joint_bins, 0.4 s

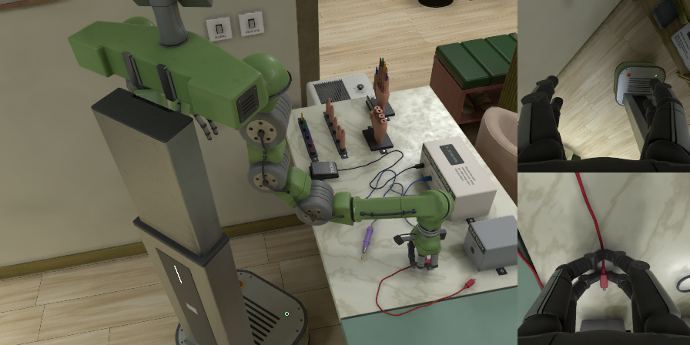R joints 63 -3 33 70 135 127 27, 263 -565 16, -2 2 -100, 72 70 0, 0, tips 18 -4 147, 18 5 148, -18 10 145, -18 -12 145. L joints 34 -40 67 84 57 -143 113, 328 361 103, 0 0 -100, 0 -100 0, 126, tips 18 74 147, 18 -74 147, -18 -74 147, -18 74 147. Torso joints 756. Base. Camera -593 -778 1227, 52 49 -70, 60 -79 -11

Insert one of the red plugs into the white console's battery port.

111 121 158 129 95 175 112 0 128 128 128 128 128 128 128 128 128 128 128 128 128 128 128 128 128 128 128 255 128 128 128 128 128 128 128 128 128 128 128 128 128 128 128 128
